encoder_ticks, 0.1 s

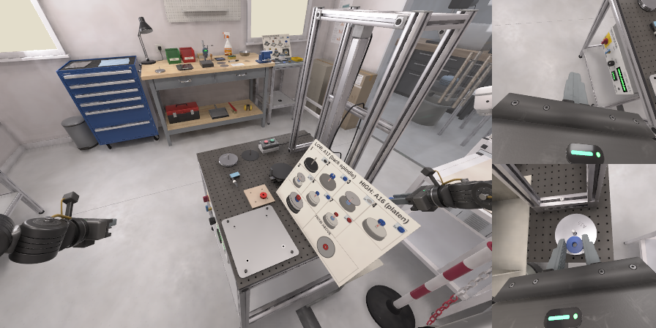R joints 82 86 -116 76 -18 22 -106, 480 -678 893, 60 21 -77, 33 -95 0, 30. L joints 35 53 -31 118 -69 -42 -75, 557 329 943, 65 -16 -74, -24 -97 0, 0. Torso joints 774. Base. Camera 133 -18 1479, 74 -16 -65, -21 -98 0
2978,3025,727,2913,1842,2302,838,30,2443,2651,1690,3395,1264,1566,1197,0,774,0,0,2048

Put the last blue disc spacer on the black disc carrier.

2972,3000,729,2896,1847,2301,851,18,2443,2650,1690,3393,1265,1567,1195,0,774,0,0,2048
